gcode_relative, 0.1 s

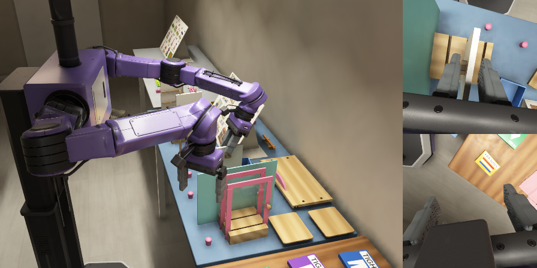R 440 -370 347, 0 0 -100, 87 -50 0, 94. L 549 14 242, -41 -11 -91, -26 96 0, 29. Base. Camera 398 -1175 962, 4 87 -49, 100 -5 1

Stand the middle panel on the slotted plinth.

T2 G91 G1 X0.0 Y0.0 Z0.0 A0.0 B0.0 C0.0 S1.9
